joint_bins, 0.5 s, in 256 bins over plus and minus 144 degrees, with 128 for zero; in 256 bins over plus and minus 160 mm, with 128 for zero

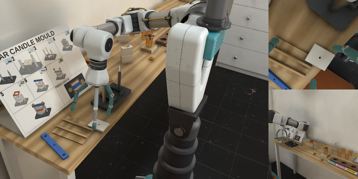R joints 71 21 -81 117 -108 90 87, 323 88 44, -2 17 -99, -99 -10 0, 129, tips 0 -96 200, 51 29 204, -51 29 204. Torso joints 328. Base. Camera -131 678 718, 36 -72 -59, -87 -49 6

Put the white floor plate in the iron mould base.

128 128 128 128 128 128 128 160 128 128 128 118 122 124 138 123 124 128 128 128 128
